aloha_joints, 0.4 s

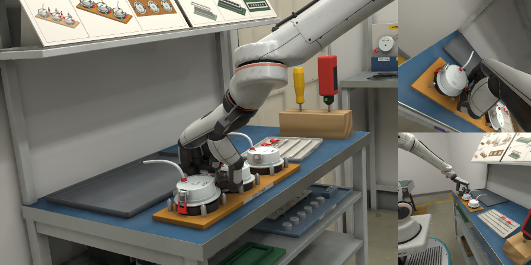R joints -44 -3 123 -65 49 52, 511 256 27, 9 -23 -97, 99 15 6, 6, tips 25 46 155, 25 83 157, 9 62 102, -14 57 91, -30 56 82. Torso joints 288. Base. Camera -223 966 372, 72 -66 -22, -69 -72 -9
[-0.760, -0.051, 2.150, -1.131, 0.860, 0.907, 0.04, 0.025, 0.046, 0.155, 0.025, 0.083, 0.157, 0.009, 0.062, 0.102, -0.014, 0.057, 0.091, -0.030, 0.056, 0.082, 0.288, 0.000, 0.000, 0.000]

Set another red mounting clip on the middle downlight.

[-0.758, -0.086, 2.112, -1.086, 0.914, 0.806, 0.02, 0.025, 0.047, 0.154, 0.025, 0.082, 0.156, 0.008, 0.062, 0.103, -0.014, 0.057, 0.092, -0.030, 0.056, 0.083, 0.288, 0.000, 0.000, 0.000]
